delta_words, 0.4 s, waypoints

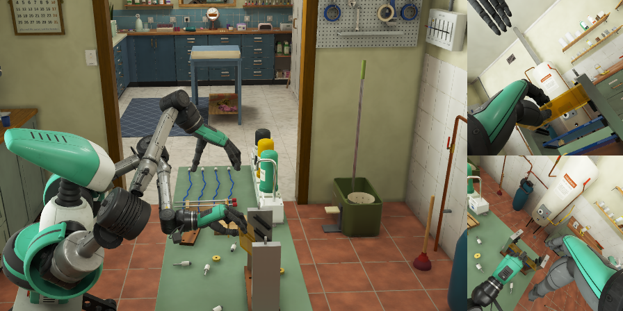R -57 531 1268, 0 100 0, 97 0 23, 96, tips 15 -12 123, 21 106 124, 4 106 125, -13 107 122, -28 104 102. L 18 756 1295, 81 59 2, -59 81 -4, 1, tips 15 -39 124, 24 -55 125, 6 -55 125, -10 -43 56, -22 -42 50. Base. Camera 984, 0 37 93, 100 1 0

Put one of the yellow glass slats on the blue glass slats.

R right 0 L right 11 down 11 away 1 ccw 1 tipright 1 close 1t502483494i498508497m500508496r500500500l500500500 B500500500
